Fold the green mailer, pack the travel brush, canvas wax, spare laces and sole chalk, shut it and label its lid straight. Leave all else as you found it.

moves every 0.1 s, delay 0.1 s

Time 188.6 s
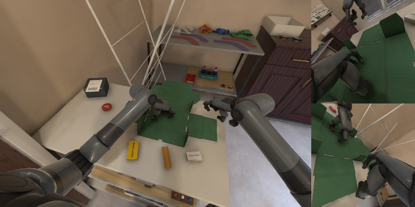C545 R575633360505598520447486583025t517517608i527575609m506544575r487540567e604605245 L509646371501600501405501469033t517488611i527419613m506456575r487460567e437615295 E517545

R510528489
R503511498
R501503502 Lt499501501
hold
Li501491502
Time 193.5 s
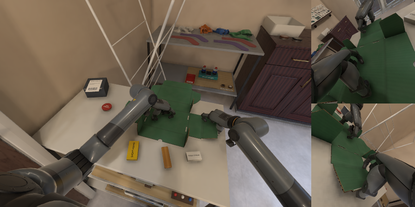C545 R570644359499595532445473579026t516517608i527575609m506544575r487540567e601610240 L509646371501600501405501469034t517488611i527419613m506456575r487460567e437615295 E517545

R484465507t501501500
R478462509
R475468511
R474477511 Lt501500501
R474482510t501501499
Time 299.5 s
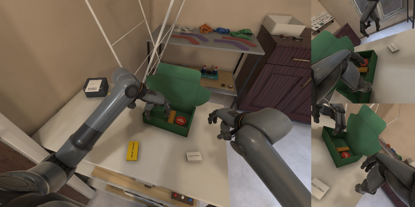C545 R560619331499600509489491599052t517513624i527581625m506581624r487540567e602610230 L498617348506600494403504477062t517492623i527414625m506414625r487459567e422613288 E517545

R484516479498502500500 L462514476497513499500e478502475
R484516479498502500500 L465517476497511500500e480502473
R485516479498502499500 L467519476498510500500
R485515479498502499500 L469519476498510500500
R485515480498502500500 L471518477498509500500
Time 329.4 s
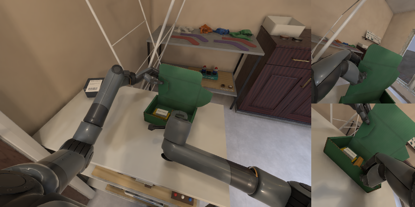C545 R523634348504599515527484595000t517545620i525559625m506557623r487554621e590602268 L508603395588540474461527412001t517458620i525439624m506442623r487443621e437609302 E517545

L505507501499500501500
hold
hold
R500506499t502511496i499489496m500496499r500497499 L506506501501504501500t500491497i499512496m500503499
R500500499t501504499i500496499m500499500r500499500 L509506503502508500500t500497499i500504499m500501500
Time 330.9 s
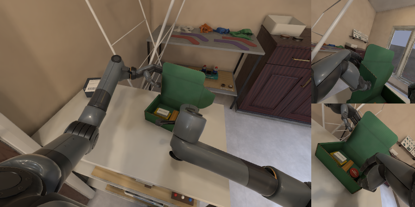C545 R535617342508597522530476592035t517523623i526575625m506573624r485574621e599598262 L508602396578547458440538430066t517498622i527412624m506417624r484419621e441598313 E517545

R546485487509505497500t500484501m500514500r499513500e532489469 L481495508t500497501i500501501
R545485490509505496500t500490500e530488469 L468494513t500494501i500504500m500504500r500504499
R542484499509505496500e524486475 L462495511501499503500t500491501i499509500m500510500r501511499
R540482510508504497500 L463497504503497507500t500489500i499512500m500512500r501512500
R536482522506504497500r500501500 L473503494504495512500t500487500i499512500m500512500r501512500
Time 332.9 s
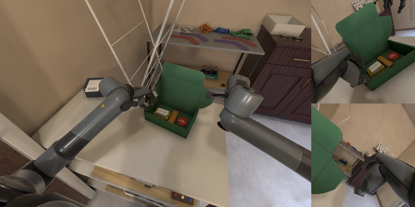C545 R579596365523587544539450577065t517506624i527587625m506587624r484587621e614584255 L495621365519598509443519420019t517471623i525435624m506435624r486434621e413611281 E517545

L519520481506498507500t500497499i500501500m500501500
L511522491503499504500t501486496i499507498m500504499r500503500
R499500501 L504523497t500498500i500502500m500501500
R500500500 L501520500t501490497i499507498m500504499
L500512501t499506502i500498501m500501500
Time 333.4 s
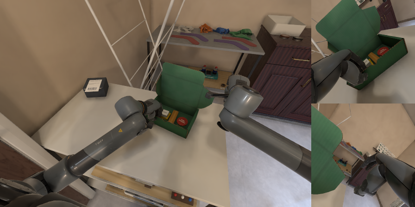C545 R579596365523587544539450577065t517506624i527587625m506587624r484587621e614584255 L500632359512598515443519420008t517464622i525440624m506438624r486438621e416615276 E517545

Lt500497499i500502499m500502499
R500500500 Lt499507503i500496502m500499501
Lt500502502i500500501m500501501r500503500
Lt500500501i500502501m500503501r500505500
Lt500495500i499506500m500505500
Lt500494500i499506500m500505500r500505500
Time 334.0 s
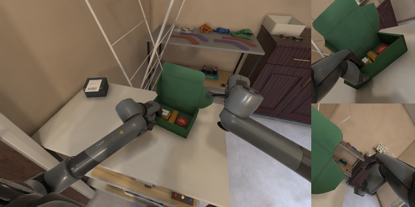C545 R579596365523587544539450577065t517506624i527587625m506587624r484587621e614584255 L500633359512598515443519420008t517465624i525441625m506441625r486441621e416616276 E517545

Li499506500m500505500r500505500
Lt500495500i500501499m500505500r500505500
Lt501494498i500505498m500501499r501506500
Lt502481492i499512495m500504497
Lt504470485i498519492m500507495r500505498
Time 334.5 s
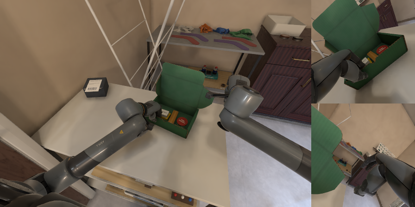C545 R579596365523587544539450577065t517506624i527587625m506587624r484587621e614584255 L500633359512598515443519420000t517461624i524444625m506445625r487447622e416615276 E517545

Lt505467482i498520490m500509495r501507497
Lt505468483i498521490
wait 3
L500500500
L500503500
L499508499
L499512499500499500500
L500515500
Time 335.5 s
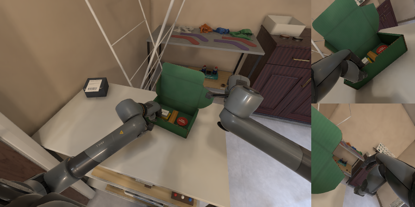C545 R579596365523587545539450577065t517506624i527587625m506587624r484587621e614584256 L500634360512598517443521421000t517459623i524445625m506446624r487448622e416616276 E517545

L500515500m500508496r501508496
L499515500m500509496r501507497
hold
hold
hold
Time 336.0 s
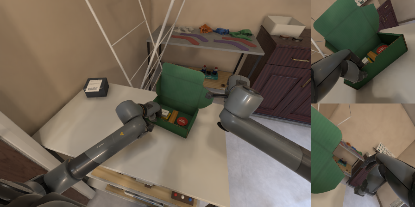C545 R579596366523587545539450577065t517506624i527587625m506587624r484587621e614584256 L500634360512598518443522421000t517459623i524445625m506446624r487448622e416616276 E517545

hold
R500501503
R500502505
hold
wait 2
R497507514500503500500
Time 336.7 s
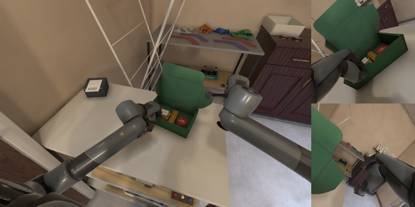C545 R579596366523587545539450577065t517506624i527587625m506587624r484587621e614584256 L500634360512598518443522421000t517459623i524445625m506446624r487448622e416616276 E517545

R493511525500505500500
R488510524500504500500
R487505516
R489502507500501500500
R491501501
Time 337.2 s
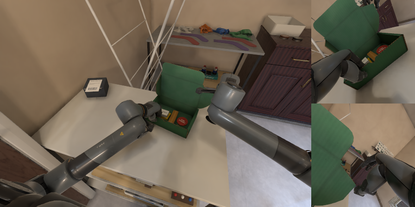C545 R574600374525586543543450575065t517506624i527587625m506587624r484587621e607587266 L501634360512598518443522421000t517459623i524445625m506446624r487448622e416616276 E517545

R492501499
R492501499
R491501499
R490501498e498499503
R489501497t503500500
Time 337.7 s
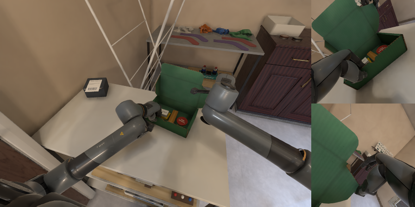C545 R571600373526586543543450575064t514506624i527587625m506587624r484587621e605587266 L500634360512598518443521420000t517459623i524445625m506446624r487448622e416616276 E517545

R488501496t504500500
R486502496500498502500t505499500
R485501498500497503500t506498500
R487501500501495504500
R489501502503493505500t506498500
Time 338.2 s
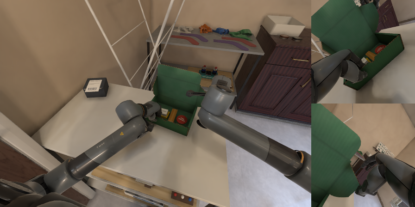C545 R564599370522587545542450576064t515506623i527587625m506587624r484587621e605588266 L500634361512598518444522420000t517458623i524444625m506446624r487449621e416616276 E517545

R491501502503491506500
R493501502503492507500t504500500
R496501502502495505500
R498501502t503502500
hold
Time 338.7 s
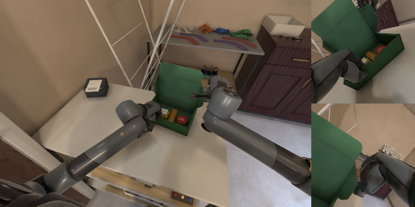C545 R560599370508586551536450579066t518505623i527587625m506587624r484587621e607589262 L500634361513598518444522420000t517458623i524444625m506446624r487449621e416616276 E517545

R500501502500501500500t502502501
Rt501502501
R499501502500500500500 Lt505470485i498521491m500508496
R497501502501496504500e505498495 Lt504472486i498520491r500505498
R495501501503492508500t501501500 Lt504473487i498519492m500507497
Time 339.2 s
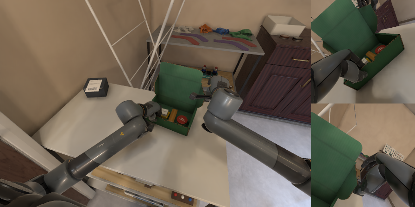C545 R560599370507586551536450579065t518506624i527587625m506587624r484587621e608589261 L500634360513598518444522420000t517458623i524444625m506446624r487449621e416616276 E517545

R494501501504490509500t501501500 Lt504475488
R493501501504490510500 Li499518492
R494501500504489511500t501501500
R494501499504488513500t501501500 Lt503476489m500506497
R495501498505488513500
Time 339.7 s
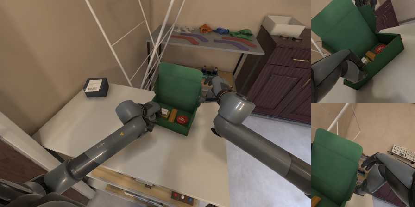C545 R556599369481581556529450582064t517507624i527587625m506587624r484587621e613591252 L500634360513598518443522420000t517458623i524444625m506446624r487449621e416616276 E517545

R495501499505488513500
R496502503503489513500
R497504507501491512500t502500500
R498504508500492511500
R498504508500492511500
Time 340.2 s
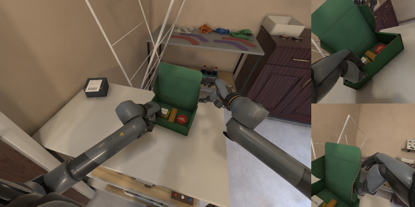C545 R553599369454570554524451584064t517507624i527587625m506587624r484587621e614592247 L500634360512598518444522420000t517459623i524444625m506446623r487449621e416616276 E517545

R497504508500492512500t502500500
R497504508500493512500t501503500i500497500m500497500r500497500
R496504508500495511500i500498500m500499500r500496500
R495504507500496511500t501512500i500494500m500497500
R494504506499496511500t501522498i499489499m500494499
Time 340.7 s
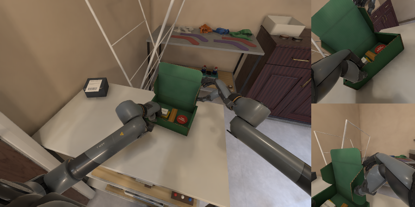C545 R551600372432557546523456587062t516507624i527585625m506586624r484584621e613592248 L500634360512598518444522420000t517458623i524444625m506446624r487449621e416616276 E517545

R495505506499497510500t502523497i499488499m500493499r500495500
R495504506499499508500t502521496i499488498m500492499r501493500
R495505505498502505500t502515497i499491499m500494500
R495504505497503504500t501513497i499488498m500491499r500496500
R495504505497503504500t501511497i499487498m500491499r501492500
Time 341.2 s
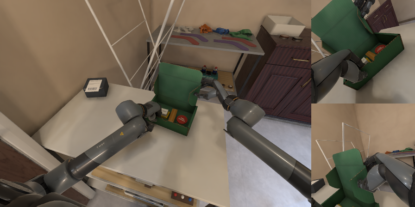C545 R548602374423547544527462588027t517531621i526572624m506576623r485577621e610596250 L500634360512598518443522420000t517458623i524444625m506446624r487449621e416616276 E517545

R496504505498503503500t500508499i499490499r501491500
R496505505498503503500t500507499i499492499m500495500r501491500
R497504505498503502500t501511497i499492498m500496500
R497504504499503502500r500498500
R497504503499504502500t501512496i499489498m500494500r500495500
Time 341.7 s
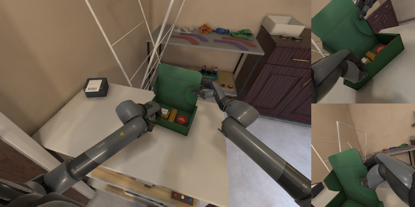C545 R546602376423544546534467588011t517538620i525563623m506566623r486567621e605601250 L500634360512598518443522420000t517458623i524444625m506446624r487449621e416616276 E517545

R498503503499504501500t501508498
R498503503499503501500t500504499i499492499r500495500
R498503503499503502500t500505499i499492498m500498500r500496500
R498504503498504502500t501510497i499490497m500498500
R497504503499504501500t501511496m500498499
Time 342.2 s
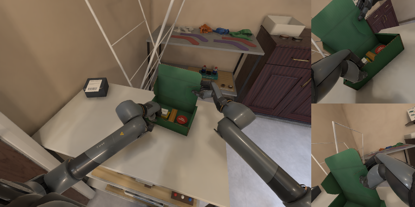C545 R546603376424541550541470586004t516540620i525560623m506560623r486561621e600607248 L500634361512598518443522420000t517458623i524444625m506446624r487449621e416616276 E517545

R497503504499504500500t502513495i499488496m500496499r500498500e492507500
R498503504499504500500i499487496m500496499r500497500e493505500
R498503503498503501500e490507499
R498504503498503501500t502513495i499486495m500496499
Ri499486495r500499500
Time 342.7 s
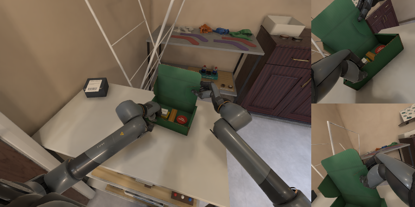C545 R546604377427540555547473584002t516541620i525560624m506558623r487557621e595611248 L500634361512598518444522420000t517458623i524444625m506446624r487449621e416616276 E517545

Rr500499500
hold
hold
R496504507500496499500t501507498i500493498m500498499
R495503510501491498500t500501500i500499500m500499500
R497502512501489497500t500499500i500501500m500501500r500501500
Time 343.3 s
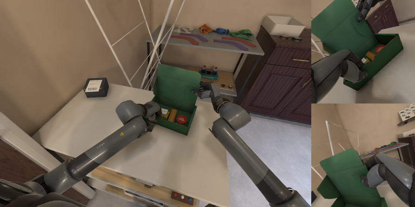C545 R545604378425540553544472585002t516541620i525560624m506558623r487557621e598607251 L500634361512598518444522420000t517458623i524443625m506446624r487449621e416616276 E517545

R499501510501490497500t500498500i500502500m500502500r500502500
R500500506501492497500t500498500i500502500m500503500r500504500
R501499502501494497500t500498500i500502500m500503500r500504500
R501499500501495497500t500488502i501508500m500509501r499508499
R502499500502495497500t501478502i501515499m500515501r499513500
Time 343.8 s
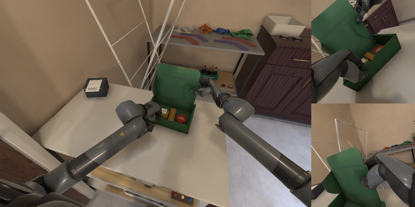C545 R545603380420543542529468590010t516537621i525565625m506562623r486561621e608594256 L500634360513598518444522420000t517458622i524443625m506446624r487450621e416616276 E517545

R504498500502495496500t501469501i502522499m500516501r499516500
R505498499503496495500t502466499i502521499m500517501r498520500
R505498497503496495500t501473497i501510500m500513500r499516500
R507497496503496495500t500494500i500501501
R520495490t499507501
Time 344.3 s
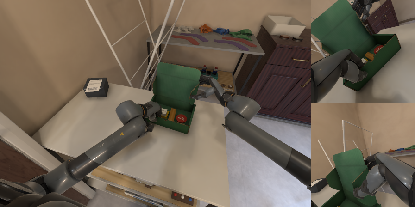C545 R548601378420547538519461590076t518495622i527589624m506585625r484585621e613586256 L500634360513598518444522420000t517458622i524443625m506446624r487450621e416616276 E517545

R532492483t499508502i500495500m500496500r500497500
R534487481497501496500t500509501i499491500m500490500r501490500
R526480485495503492500t500511500i499488500m500488500r501488500
R512475494492505489500t500512500i499488500m500488500r501488500
R500474500490506486500t500512500i499489500m500493500r500495500e509444505
